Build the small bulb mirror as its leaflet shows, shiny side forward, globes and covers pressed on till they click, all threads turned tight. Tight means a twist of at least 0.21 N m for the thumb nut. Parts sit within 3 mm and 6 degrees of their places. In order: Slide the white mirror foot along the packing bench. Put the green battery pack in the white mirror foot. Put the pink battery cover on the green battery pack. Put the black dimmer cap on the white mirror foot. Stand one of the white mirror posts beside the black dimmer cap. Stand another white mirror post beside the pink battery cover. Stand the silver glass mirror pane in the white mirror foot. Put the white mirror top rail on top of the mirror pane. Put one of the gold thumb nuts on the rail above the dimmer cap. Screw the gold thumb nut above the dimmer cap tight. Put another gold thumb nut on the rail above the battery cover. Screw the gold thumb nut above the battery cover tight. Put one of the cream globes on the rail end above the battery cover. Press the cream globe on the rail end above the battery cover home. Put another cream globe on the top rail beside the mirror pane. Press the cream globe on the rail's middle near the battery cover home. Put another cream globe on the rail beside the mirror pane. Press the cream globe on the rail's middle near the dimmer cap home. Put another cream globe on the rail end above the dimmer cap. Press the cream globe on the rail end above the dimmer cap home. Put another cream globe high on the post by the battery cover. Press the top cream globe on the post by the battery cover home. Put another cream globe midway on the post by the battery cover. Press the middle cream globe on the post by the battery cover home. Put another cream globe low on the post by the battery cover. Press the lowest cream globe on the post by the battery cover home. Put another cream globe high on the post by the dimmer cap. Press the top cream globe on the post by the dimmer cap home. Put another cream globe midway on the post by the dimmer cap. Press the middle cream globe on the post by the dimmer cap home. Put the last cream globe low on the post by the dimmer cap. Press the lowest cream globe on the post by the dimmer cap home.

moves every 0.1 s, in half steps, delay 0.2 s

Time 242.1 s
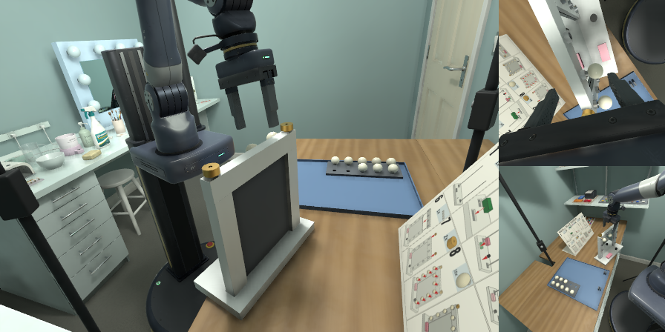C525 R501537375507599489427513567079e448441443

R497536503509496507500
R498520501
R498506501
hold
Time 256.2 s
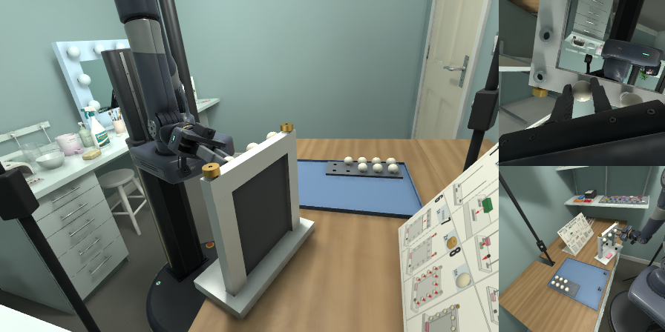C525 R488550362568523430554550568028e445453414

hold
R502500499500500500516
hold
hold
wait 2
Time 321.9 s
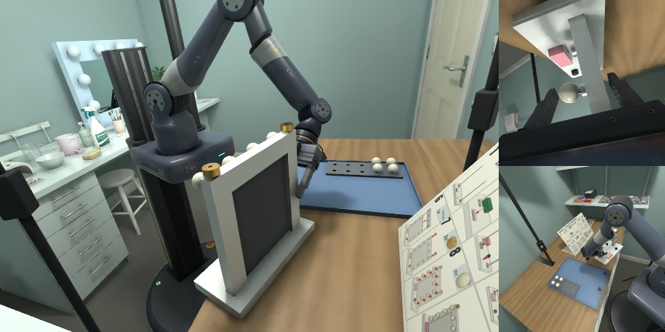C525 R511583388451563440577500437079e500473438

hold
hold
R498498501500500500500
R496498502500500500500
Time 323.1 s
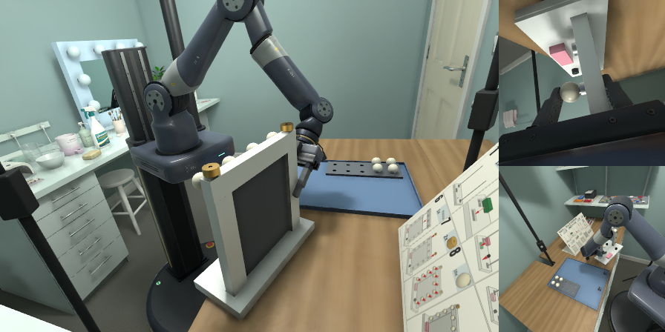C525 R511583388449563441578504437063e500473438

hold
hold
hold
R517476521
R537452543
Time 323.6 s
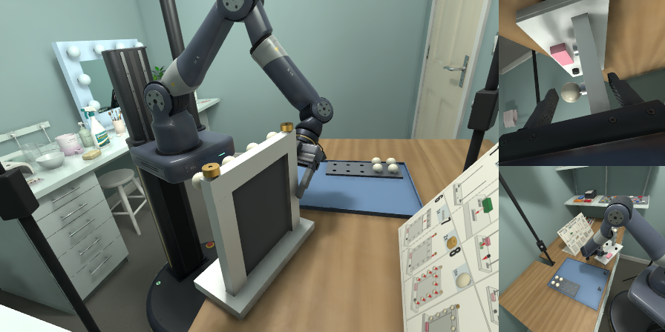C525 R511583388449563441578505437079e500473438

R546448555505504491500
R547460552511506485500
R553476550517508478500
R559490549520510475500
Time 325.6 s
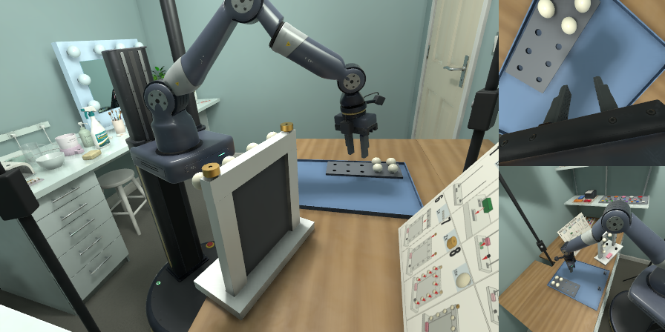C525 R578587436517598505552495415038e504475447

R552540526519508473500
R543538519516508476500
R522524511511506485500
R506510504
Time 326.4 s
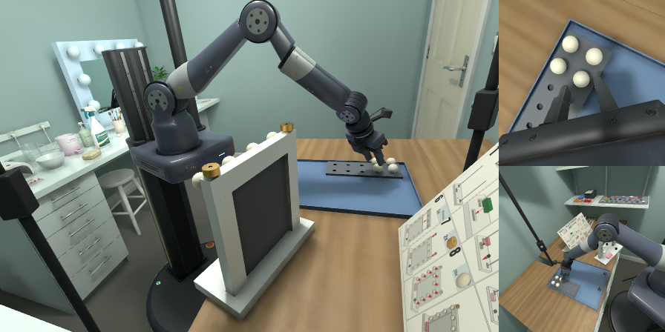C525 R595599445545587521542500409038e511487446

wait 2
R507516506
R517534510
R520540511
R515532509
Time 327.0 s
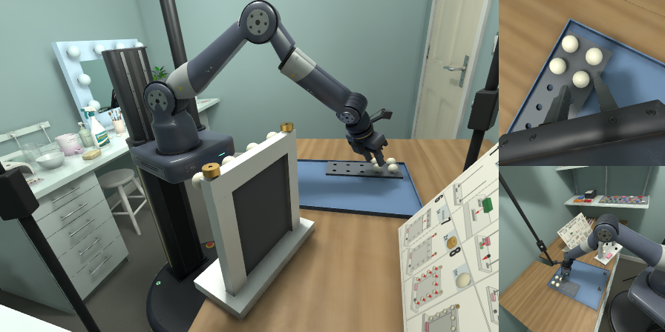C525 R596601446545587521542500409038e512488446

R507518506
hold
hold
R497496499501500497462
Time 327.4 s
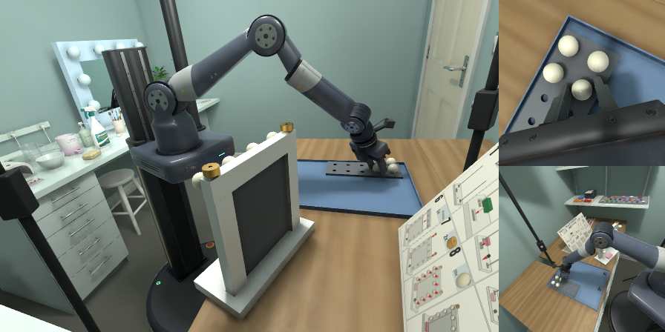C525 R599608448545587521542500409038e515495447

hold
R497498499500500500500
hold
hold
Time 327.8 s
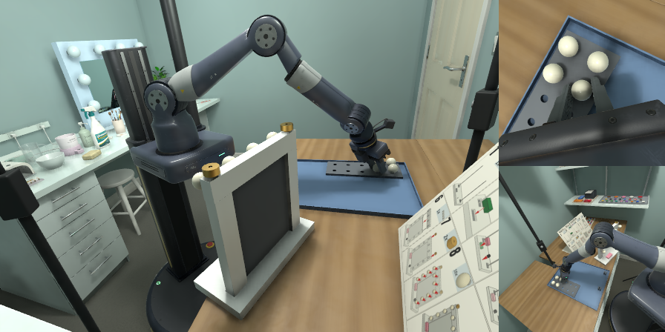C525 R599608447546586522542500409029e515495446

hold
R498468501
R496438502
R488430503
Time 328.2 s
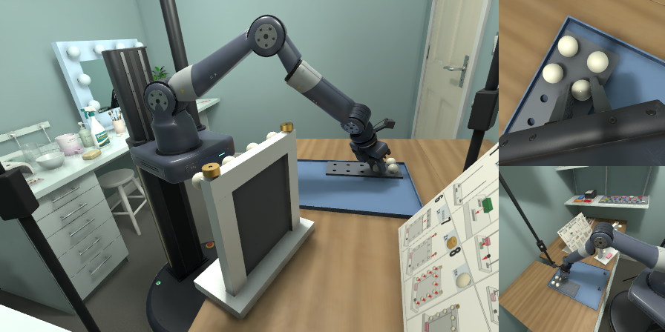C525 R599608447545587522543500409028e515495446

R479440502496498502500
R468458502487490499500
R458476502477482496500
R454486499474478495500
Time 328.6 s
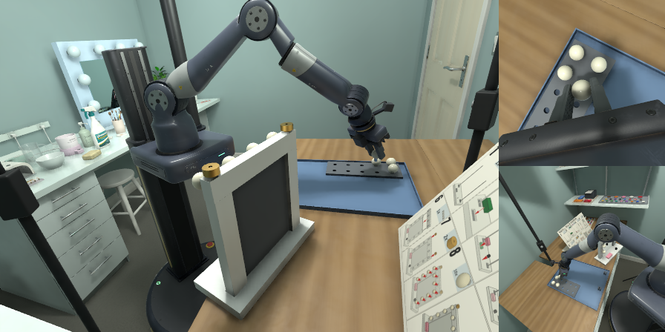C525 R597594448545587520544498410028e511485448

R454486497472476494500
R455488495472478494500
R454490493472478494500
R453490491472476496500
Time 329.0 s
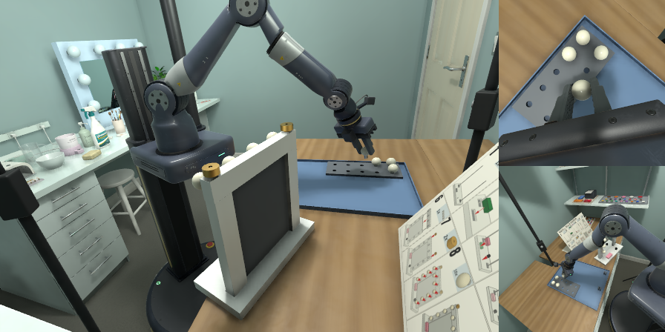C525 R587591447546588510558479421028e505476451

R453490491472476496500
R454490489472476494500
R453492487474476494500
R453492485474476495500
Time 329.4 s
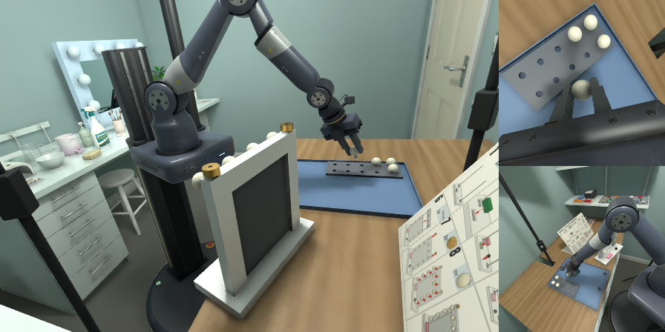C525 R577589446549587500569461439028e500469453

R454492482474476495500
R452494479472476496500
R452496477474476495500
R450498477474476495500
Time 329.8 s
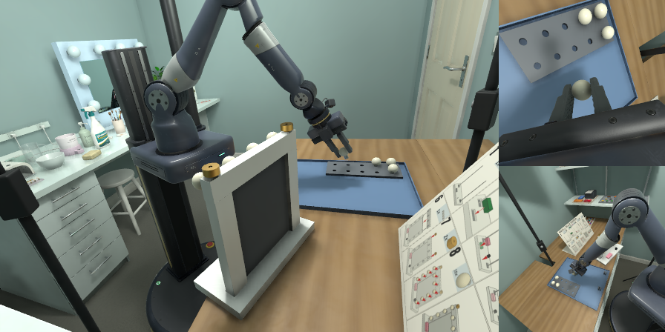C525 R568587442553584492577448462028e496464453

R452496477475476497500
R451498475473474498500
R450498473474474495500
R447498472474474495500
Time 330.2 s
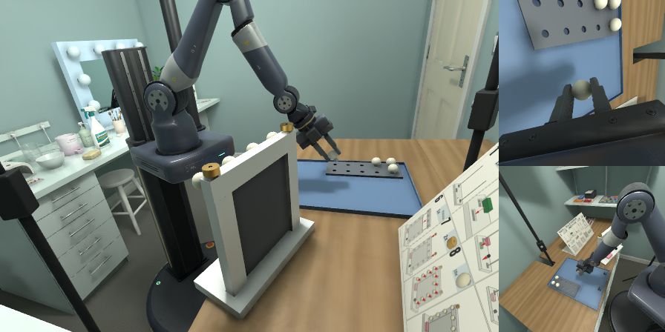C525 R558587437557581487580441488028e492461452

R444500469474476495500
R443502467475476497500
R444504463475476497500
R439506458472476496500
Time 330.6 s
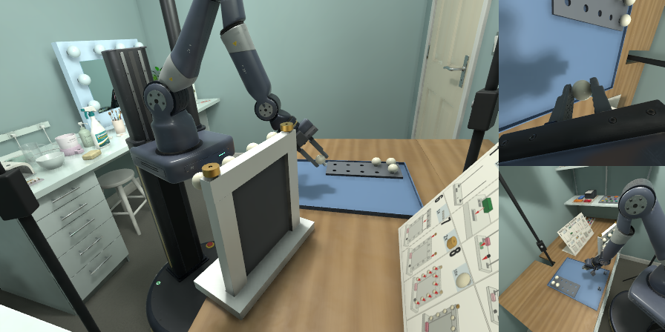C525 R546587431563576483577439516028e490460447

R436510455472476494500
R429512447471478492500
R424516441473480492500
R425520438474484489500
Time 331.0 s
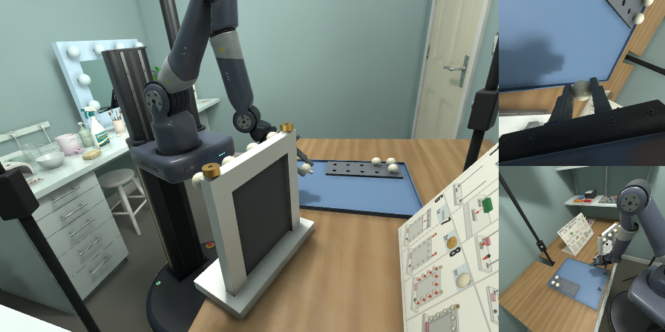C525 R533589421569570481570442542028e488462437

R424524436474488485500
R428526435473494483500
R435528436475498480500
R446528442477500481500
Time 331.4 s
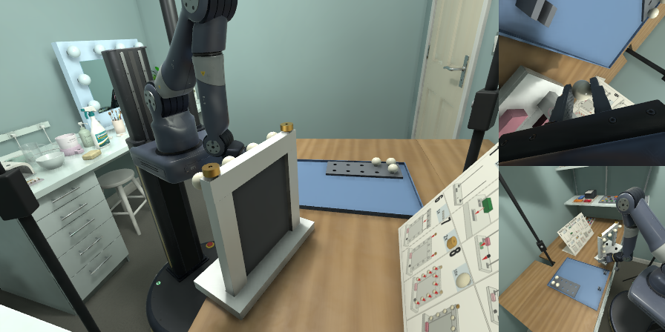C525 R517593407578558476559446561028e484474412

R458522457481502484500
R478512477487502490500
R490504491
hold
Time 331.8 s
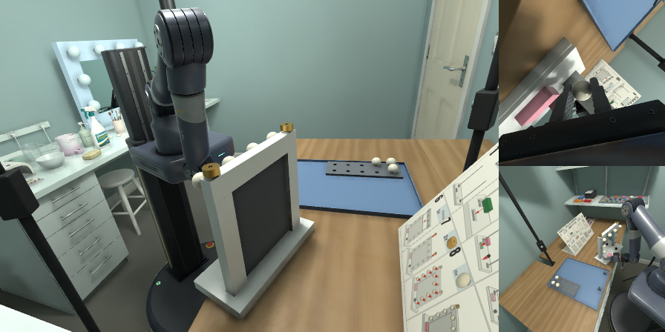C525 R506599396584543468552450569028e471493390

hold
R500500500
hold
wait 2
R510498494
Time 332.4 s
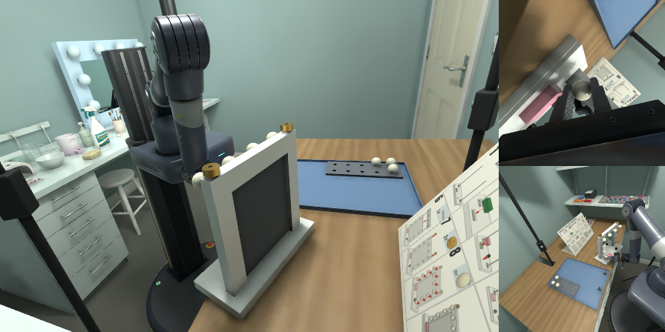C525 R506599396584542467552450569028e469495388

R522498485
R520498485
R513498488
hold
hold
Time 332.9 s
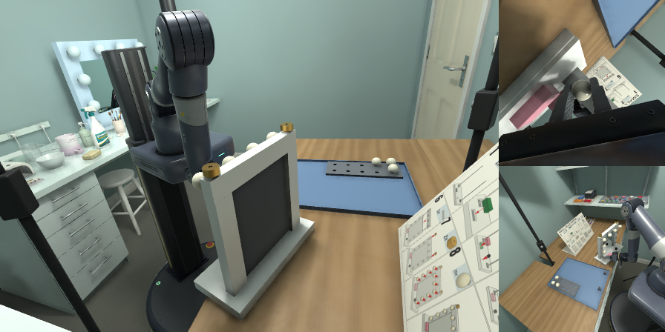C525 R510599393584542467552450569028e472493390

hold
R502498499499500498508
R505498496
hold
hold
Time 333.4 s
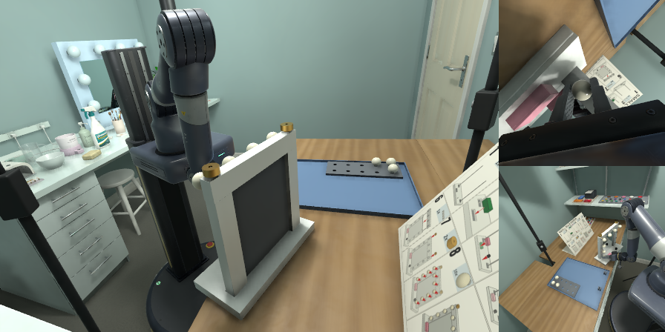C525 R510599392584542467552450569028e472493390

hold
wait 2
R499500503500500500516
hold
hold
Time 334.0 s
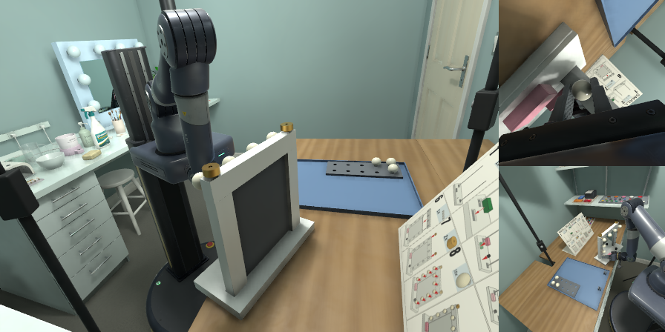C525 R511599392585542467552450569028e472493390

R500498500
hold
hold
R483492507
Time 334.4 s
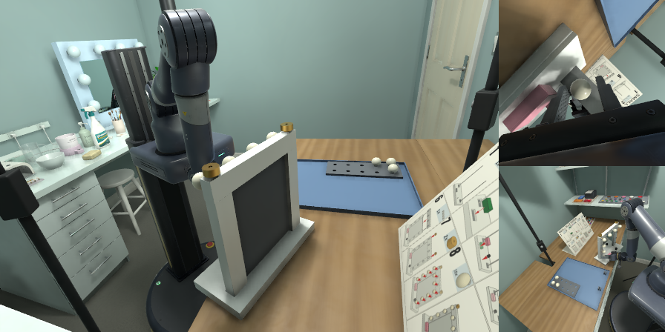C525 R511599392585542467552450569044e473493390

R454476519501500502500
R444466521509502505500
R460464514520506511500
R476466510527508517500
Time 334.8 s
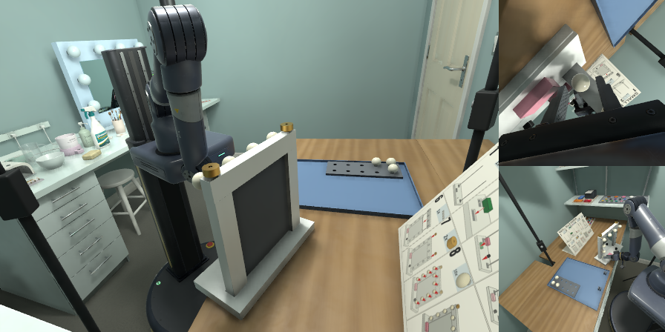C525 R505596394584544467553450569044e468491389

R480464508528510521500
R480460510526514522500
R481456512522516523500
R488450513521518524500
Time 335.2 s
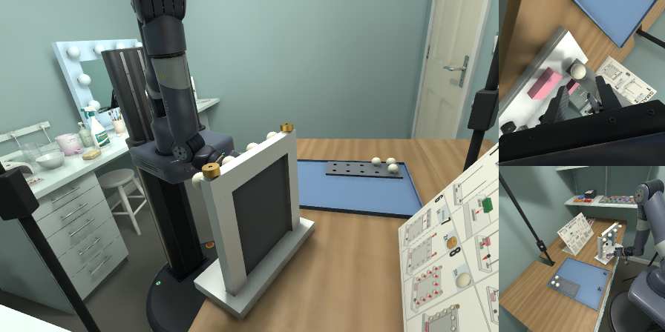C525 R499588396575560472564446555044e461472398

R498446516517518525500
R512448519513518527535
R528458521511520526500
R540472518509522527500
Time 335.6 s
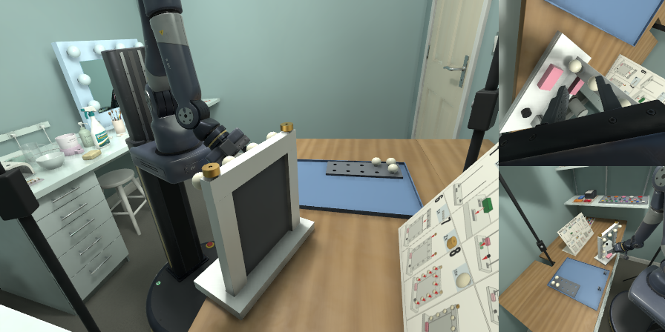C525 R498577399558576472580453537044e456450424

R545488514507522527500
R546500511504524526500
R542508507502526525500
R536514503498528522500
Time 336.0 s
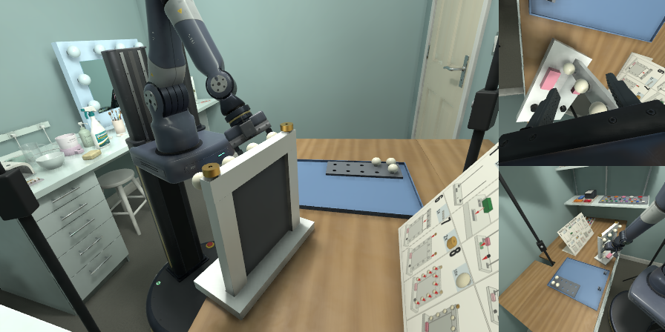C525 R507572403537588469593469521079e456443443

R530518500496528521500
R527518498493528520500
R524520496491528519500
R519520494487528516500
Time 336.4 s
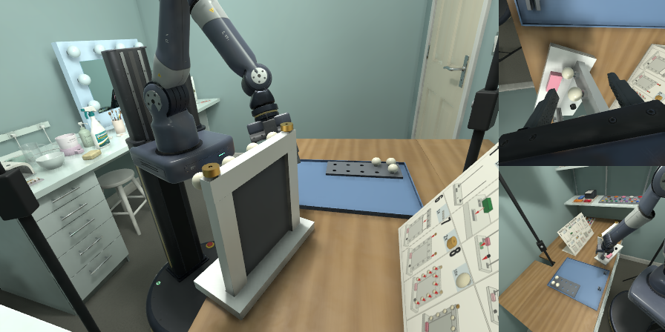C525 R515575404514591461599486501079e467447445

R515522494487530516500
R512522493486530514500
R509522490484528513500
R506522489482528514500
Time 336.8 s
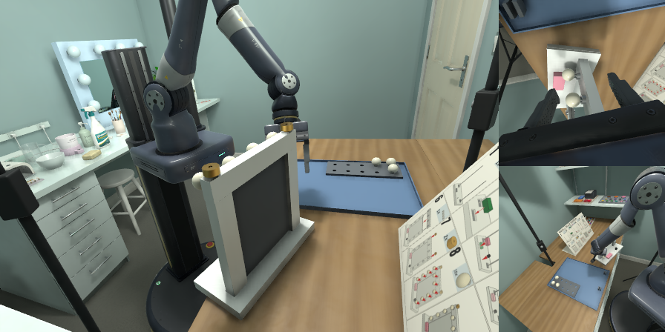C525 R519580403492588452598497479079e481454445

R502522488482528514500
R497522488481526512500
R495520487480526510500
R492520486480526508500
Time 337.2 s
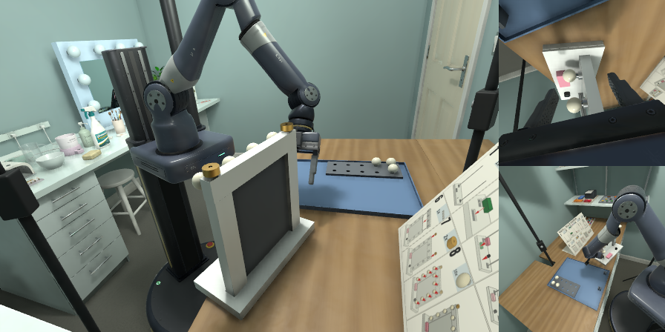C525 R521585400472578444591503459079e494464445

R490518487480526508500
R484522483482522509500
R477530475488514507500
R477528475493508503500
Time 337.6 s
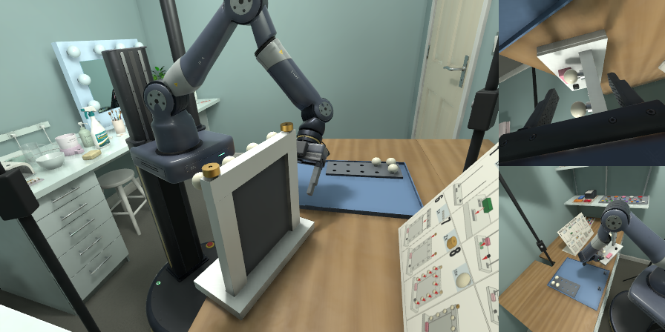C525 R519589397456567440581501441079e503475444

R485514485
R494504496
R498500501500500500500
hold
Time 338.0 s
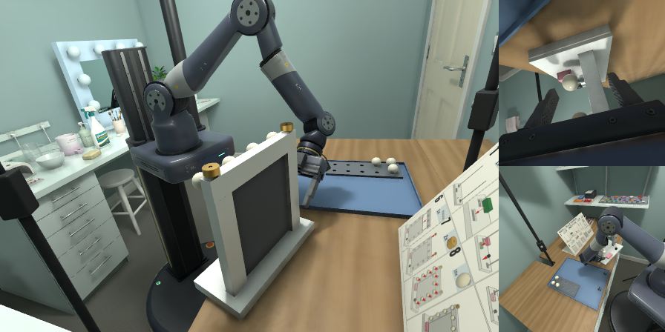C525 R516594393451563440578500437079e507482440

hold
hold
R487510490
R478522479499500498500
R475526476
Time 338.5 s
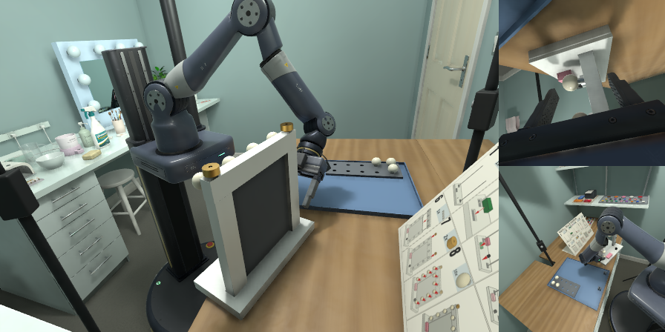C525 R516594393451563440578500437079e507482440

R476522479
R486514486
R493504494500500500472
hold
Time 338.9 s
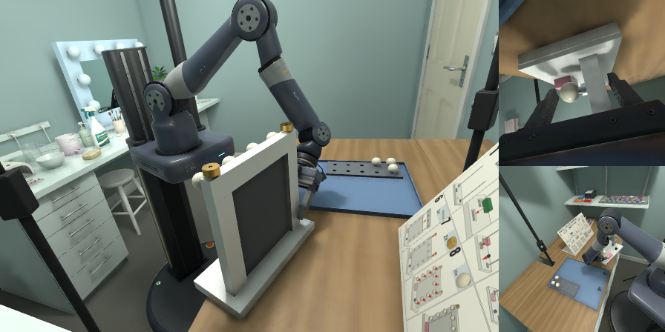C525 R511600388451563440578500437079e507485436

hold
hold
hold
hold
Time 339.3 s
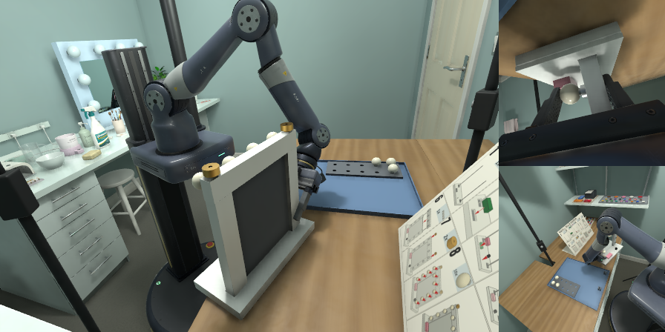C525 R511600388451563440578500437063e507486435

R497498503500502500500
R497496503501502502500
R497496503503502503500
R497496503503502503500
R497496503503500503500
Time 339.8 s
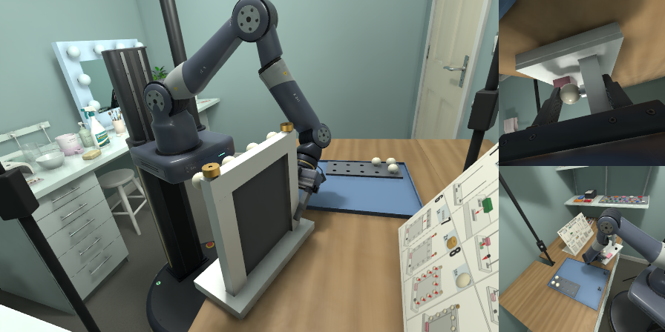C525 R511600388450563440578502437062e507486435

hold
R497496503501502502516
hold
R498498501
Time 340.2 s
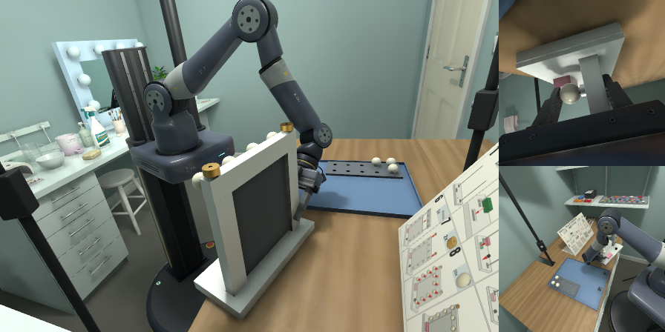C525 R511600388449563441578504437063e507486435

hold
hold
hold
hold
hold
